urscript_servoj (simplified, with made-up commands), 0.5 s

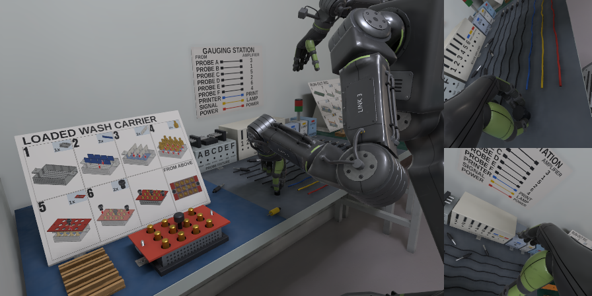R joints 111 11 -86 106 -105 95 -86, 424 51 363, 0 0 -100, 100 0 0, 96, tips 15 -12 123, 21 106 124, 4 106 125, -13 107 122, -28 104 102. L joints -40 24 30 131 65 -75 -51, 221 309 32, -1 0 -100, -71 70 1, 21, tips 15 -29 124, 24 -64 125, 6 -66 125, -10 -40 64, -21 -39 57. Torso joints 472. Base. Camera -444 750 394, 89 -36 -29, -39 -92 -6
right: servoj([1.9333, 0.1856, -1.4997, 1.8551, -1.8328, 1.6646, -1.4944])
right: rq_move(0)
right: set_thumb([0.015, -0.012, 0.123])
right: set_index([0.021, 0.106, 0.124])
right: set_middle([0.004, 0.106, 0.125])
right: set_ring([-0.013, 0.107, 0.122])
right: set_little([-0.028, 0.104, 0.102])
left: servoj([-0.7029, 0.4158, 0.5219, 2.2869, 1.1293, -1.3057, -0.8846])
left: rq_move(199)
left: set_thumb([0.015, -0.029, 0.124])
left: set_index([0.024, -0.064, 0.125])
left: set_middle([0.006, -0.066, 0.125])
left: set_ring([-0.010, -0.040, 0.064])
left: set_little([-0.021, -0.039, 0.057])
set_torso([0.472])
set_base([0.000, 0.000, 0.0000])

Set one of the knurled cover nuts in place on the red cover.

left: servoj([-0.7025, 0.4237, 0.6896, 2.4128, 1.1755, -1.4028, -0.6814])
left: rq_move(239)
left: set_thumb([0.016, -0.041, 0.121])
left: set_index([0.023, -0.057, 0.123])
left: set_middle([0.006, -0.058, 0.122])
left: set_ring([-0.010, -0.040, 0.058])
left: set_little([-0.020, -0.040, 0.054])
